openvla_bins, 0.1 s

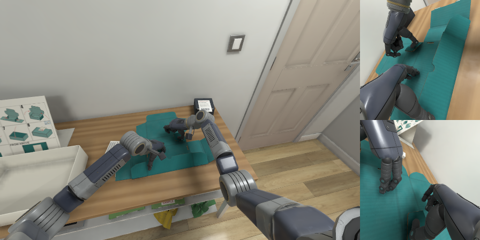R -37 87 819, -20 64 74, -89 -43 14, 30, tips 18 15 107, 16 77 108, 6 44 74, -10 40 66, -22 39 60. L -112 188 720, -6 79 61, -45 53 -72, 96, tips 16 13 122, 21 -106 124, 4 -110 125, -13 -107 122, -28 -104 102. Base. Camera 658, 0 -72 -69

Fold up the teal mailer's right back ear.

128 128 129 127 130 128 82 128 128 128 128 128 128 128 128 128 128 128 128 128 128 128 128 128 128 128 128 128 242 128 128 128 128 128 128 128 128 128 128 128 128 128 128 128 128 128 128
